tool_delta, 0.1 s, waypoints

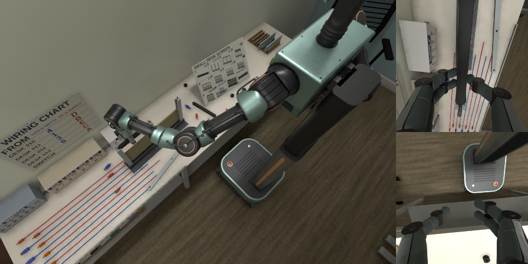R 548 1186 807, 1 100 -7, -75 -4 -66, 45, tips 0 -31 145, 12 30 146, -12 30 146. L -341 1003 449, -6 100 1, 72 5 -69, 13, tips 0 15 145, 12 -15 147, -12 -15 146. Base. Camera 1271, 0 90 44, 100 0 0

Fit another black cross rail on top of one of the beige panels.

R500500500500500500501t500500500i500500500m500500500 L500500501500500500488t500483492i500513495m500512496 B500499500
